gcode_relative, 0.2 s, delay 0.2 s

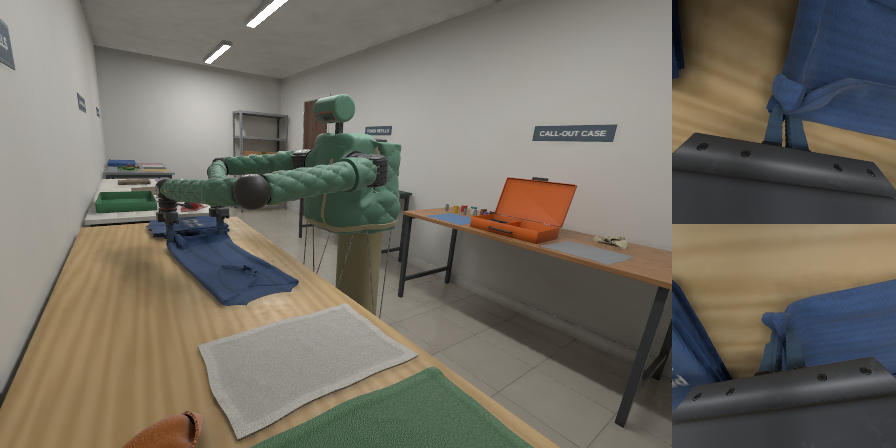R 542 -267 851, 0 -3 -100, 0 100 -3, 8. L 755 -269 850, 0 -2 -100, 0 100 -2, 6. Base. Camera 1086 1146 1264, -65 -72 -24, -75 66 6

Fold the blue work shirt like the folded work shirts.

T1 G91 G1 X0.6 Y14.6 Z26.2 A-1.4 B0.0 C0.0 S6.0
T2 G91 G1 X0.1 Y14.6 Z26.2 A-1.5 B-0.1 C0.0 S5.0
M100 (base) -0.1 0.0 -0.1
